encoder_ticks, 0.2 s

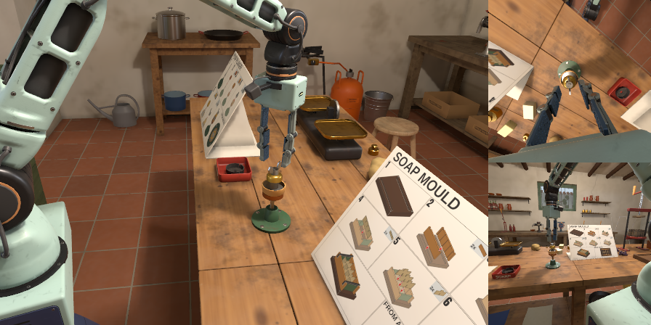R joints -6 29 8 86 -4 66 -21, 555 107 192, 0 1 -100, -57 82 0, 44. Torso joints 329. Camera 180 -560 577, 36 80 -47, 92 -39 3
1984,2372,2140,3025,2003,2794,1813,44,329

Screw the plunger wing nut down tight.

1984,2374,2140,3027,2003,2791,1813,44,329
